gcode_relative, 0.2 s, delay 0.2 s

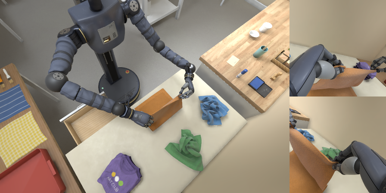R 709 -123 1002, 29 40 -87, 83 35 43, 0, tips 15 40 126, 22 54 127, 3 49 125, -13 47 122, -28 49 109. L 716 133 999, 3 -96 -27, -97 4 -24, 0, tips 18 -40 125, 22 -52 126, 3 -46 124, -13 -47 121, -27 -49 109. Base. Camera 831 -289 1839, -29 26 -92, 63 77 2

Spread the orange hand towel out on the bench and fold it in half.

T1 G91 G1 X-16.8 Y0.0 Z-10.0 A-0.3 B-1.6 C-1.0 S0.0
T2 G91 G1 X-16.8 Y0.7 Z-10.0 A2.5 B-5.0 C-2.4 S0.0
